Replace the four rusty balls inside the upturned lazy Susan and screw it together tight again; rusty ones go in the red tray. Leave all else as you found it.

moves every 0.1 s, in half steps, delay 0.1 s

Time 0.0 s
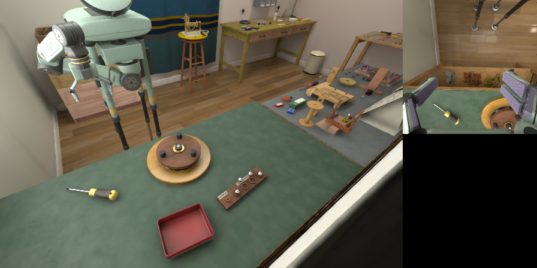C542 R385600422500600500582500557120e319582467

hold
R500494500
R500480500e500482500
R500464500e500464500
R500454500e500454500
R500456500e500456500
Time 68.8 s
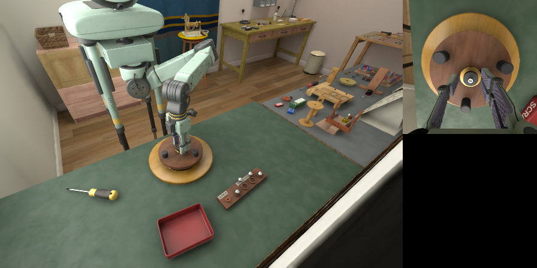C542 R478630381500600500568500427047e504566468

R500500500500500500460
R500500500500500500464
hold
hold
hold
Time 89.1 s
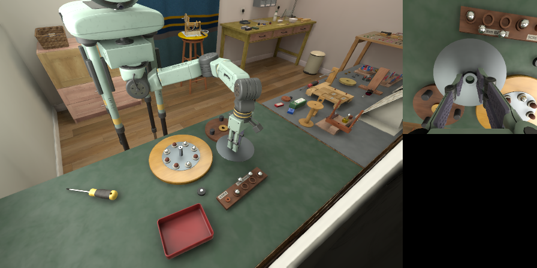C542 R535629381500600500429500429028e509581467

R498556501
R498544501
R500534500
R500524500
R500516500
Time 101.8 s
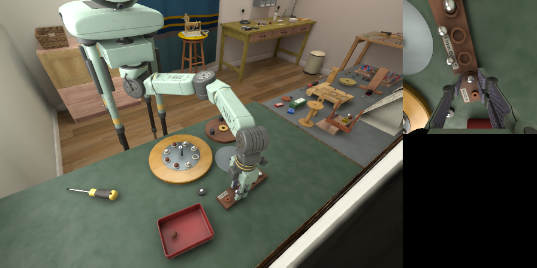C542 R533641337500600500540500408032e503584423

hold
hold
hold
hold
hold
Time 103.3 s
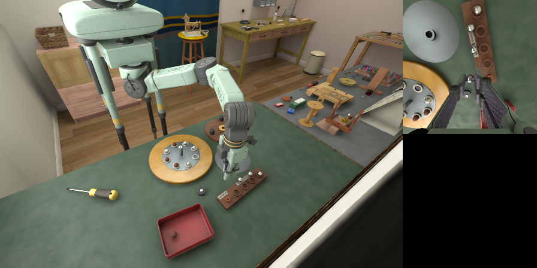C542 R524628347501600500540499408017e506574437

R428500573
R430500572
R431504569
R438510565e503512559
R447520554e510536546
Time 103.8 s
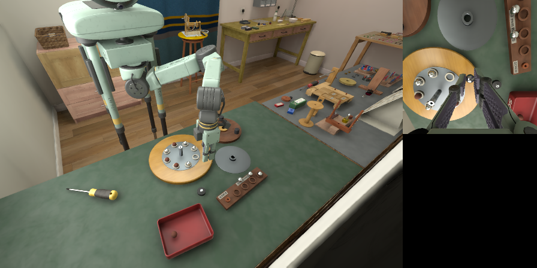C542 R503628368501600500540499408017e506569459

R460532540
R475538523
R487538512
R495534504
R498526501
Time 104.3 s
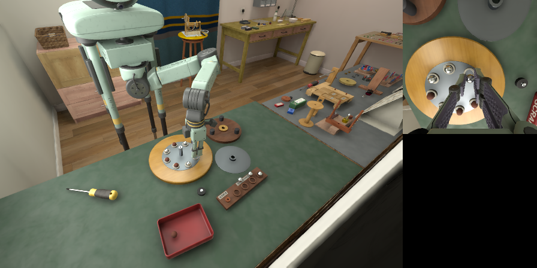C542 R494636377500600500540500408017e508575467

R500516500
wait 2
R500500500
hold
R500500500500500500517
hold
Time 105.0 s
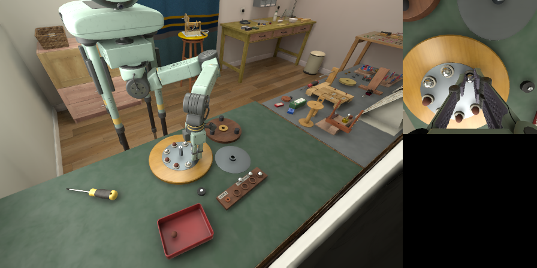C542 R494639378500600500540500408017e508577467

hold
hold
hold
hold
R500492500
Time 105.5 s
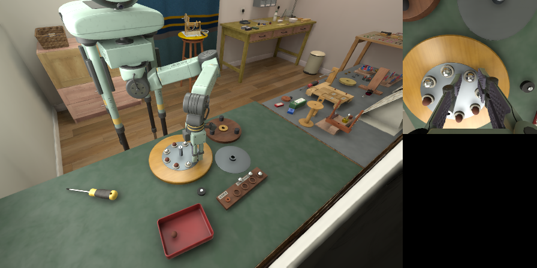C542 R494639378500600500540500408034e508577467

R500478500
R500458500
R500436500
R497428499
R494432496
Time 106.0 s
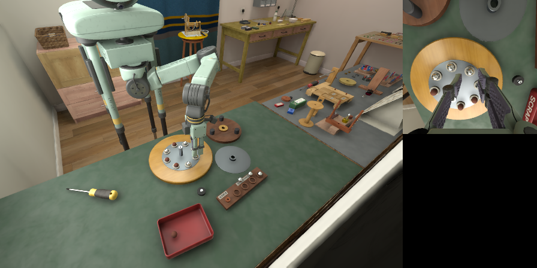C542 R494629378500600500540500408034e507573467

R483446490
R470466480e496486476
R458486472
R452504468
R450524469
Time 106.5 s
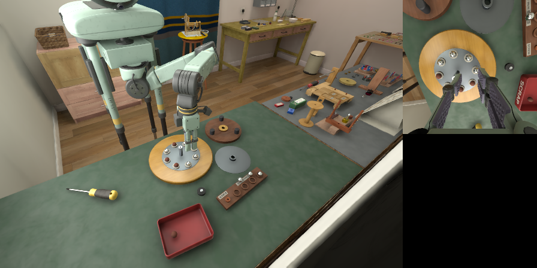C542 R487619373500600500540500408034e505567462

R456542473
R464550476
R471550482
R479540485
R485528491
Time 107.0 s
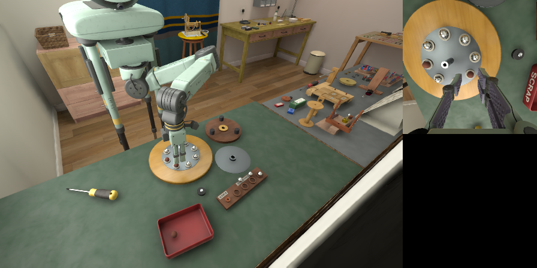C542 R477630366500600500540500408034e505568452

R491518495
hold
hold
hold
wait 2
R498510501
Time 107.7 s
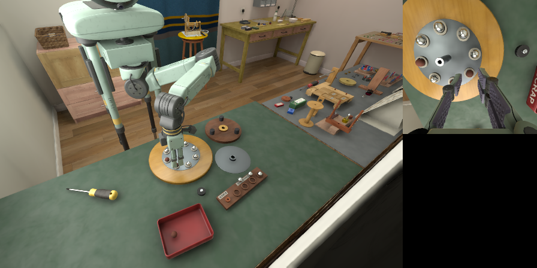C542 R475633365500600500540500408034e506570450

R498520501
R500526500
R500526500
R500520500
R498514501
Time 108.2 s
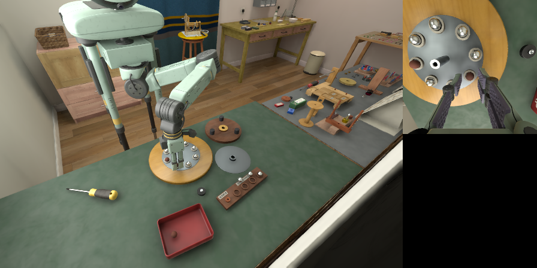C542 R475638365500600500540500408034e507572450

hold
hold
hold
R502500499500500500476
hold
hold
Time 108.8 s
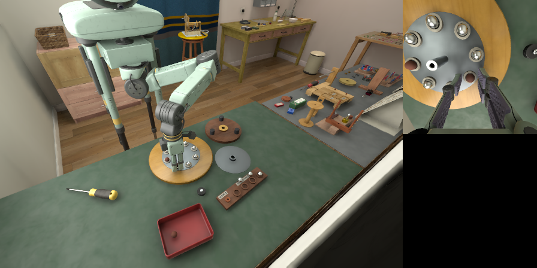C542 R475640365500600500540500408034e507572450

hold
R500500500
hold
hold
hold
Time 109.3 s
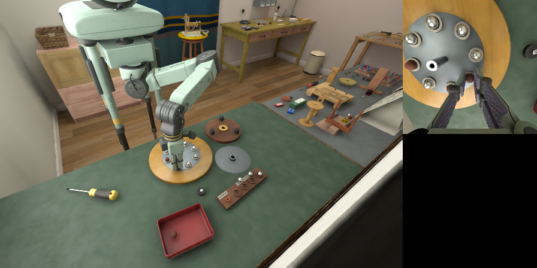C542 R475640365500600500540500408017e507572450

R500492500500500500493e503504501
R500478500
R501464497
R502454490
R505454474
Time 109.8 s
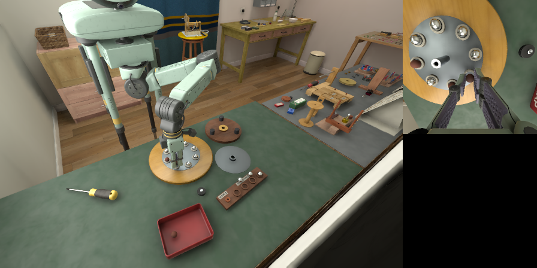C542 R475636365500600500540500408017e507571450

R508462456
R511476437
R513488421
R515496410
R516500407
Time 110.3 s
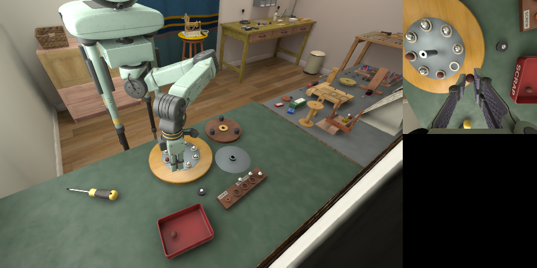C542 R477627352499600501540501408017e504569438

R517500404
R517500404
R516500407
R516502407
R515506410
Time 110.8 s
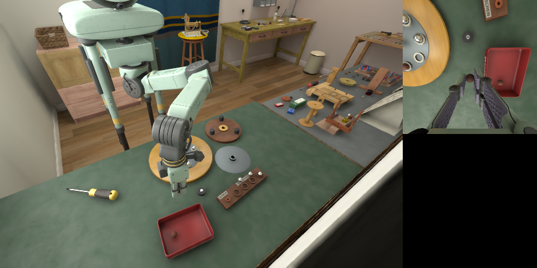C542 R481627327499600501540501408017e496572415

R516510413
R513520426
R509532444
R508540466
R506548482
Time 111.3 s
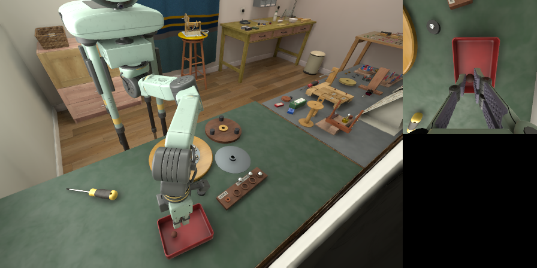C542 R485631306499600501540501408017e484578395

R503550492
R499544498
R500532500
R501522502
R500512500
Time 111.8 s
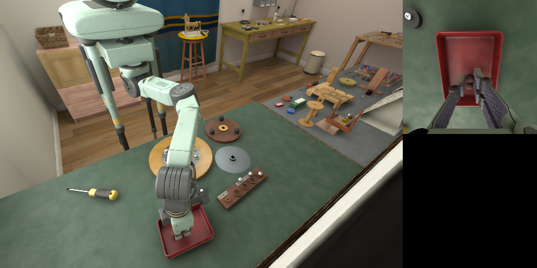C542 R485642304500600500540500408017e484584394

R500506500
hold
hold
R500502500500500500517
hold
hold
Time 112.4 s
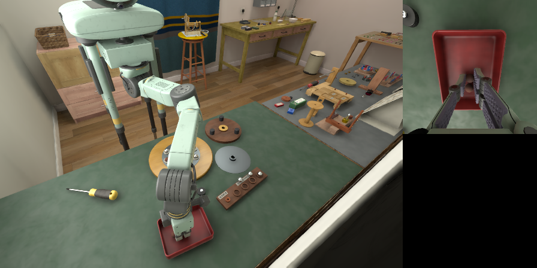C542 R485644304500600500540500408017e484584394

hold
hold
hold
R500490500
R500474500
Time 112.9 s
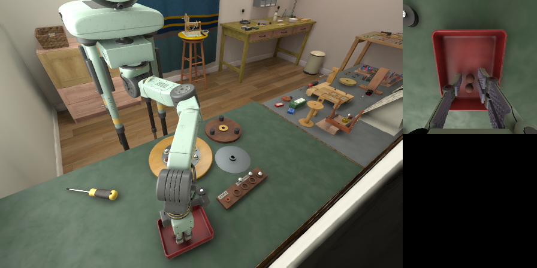C542 R485644304500600500540500408034e484585394

R503460501
R506448504
R513450512
R525458524
R542476539
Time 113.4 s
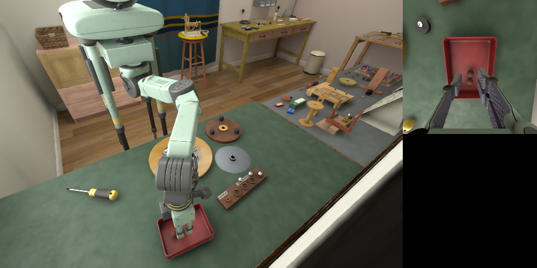C542 R487633305500600500540500408034e484580395

R561488553
R574496565
R578498569
R579500571
R579500571e537504565
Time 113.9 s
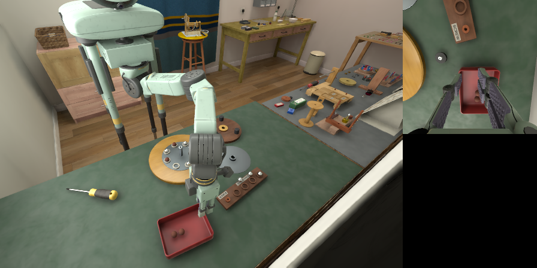C542 R503630319500600499540499408034e494576409

R582500572e534506566
R579500571
R578502569
R570506564
R561512555
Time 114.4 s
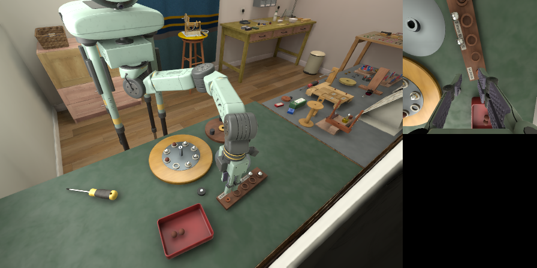C542 R525630339500600499540500408034e503577426

R551518546
R537520532
R524518521
R513512510
R504506505
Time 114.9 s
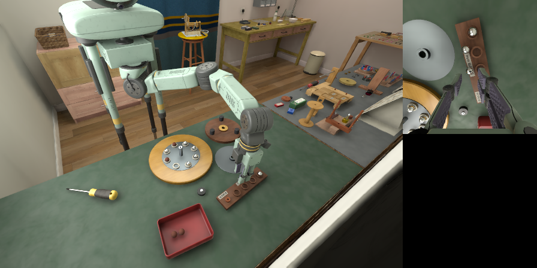C542 R537634350500600500540500408034e506579434

hold
R500500500
hold
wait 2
R500510500
R500518500
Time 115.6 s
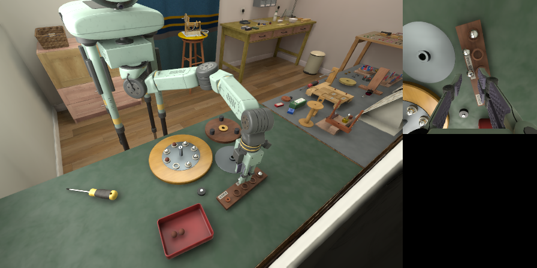C542 R538635350500600500540500408034e507580435

R500524500
R500524500
R500520500
R500512500
R500506500
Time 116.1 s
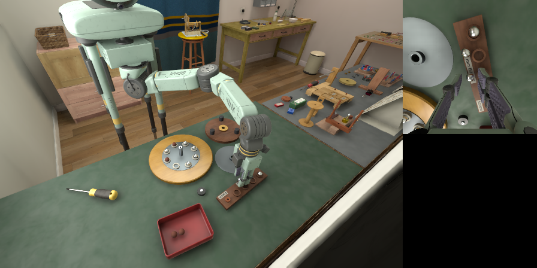C542 R538640350500600500540500408034e507582435

hold
hold
hold
R500500500500500500476
hold
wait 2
